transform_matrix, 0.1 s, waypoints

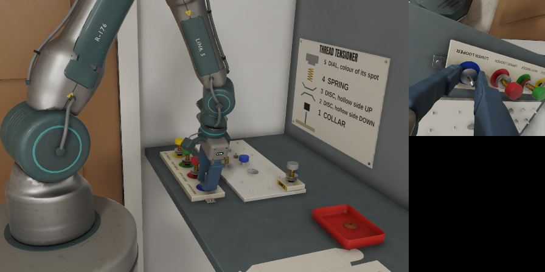R 426 -163 37, 22 19 -96, 73 62 29, 29. Base. Camera -549 -507 517, 89 32 -33, 34 -94 2
matrix: -0.649 0.730 0.215 0.426 0.761 0.620 0.191 -0.163 0.006 0.288 -0.958 0.037; gripper: 0.029
base: 0.000 0.000 0.000

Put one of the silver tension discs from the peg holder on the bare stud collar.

matrix: -0.650 0.730 0.212 0.427 0.760 0.623 0.185 -0.162 0.003 0.282 -0.959 0.035; gripper: 0.038
